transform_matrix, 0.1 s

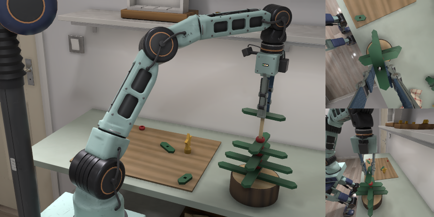R 450 -341 311, 0 0 -100, 99 -13 0, 29. Base. Camera -661 -467 746, 85 36 -38, 39 -92 2
matrix: 0.125 0.992 0.002 0.450 0.992 -0.125 0.003 -0.341 0.004 0.002 -1.000 0.311; gripper: 0.029
base: 0.000 0.000 0.000

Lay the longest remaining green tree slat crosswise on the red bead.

matrix: 0.125 0.992 0.002 0.450 0.992 -0.125 0.003 -0.341 0.004 0.002 -1.000 0.306; gripper: 0.020
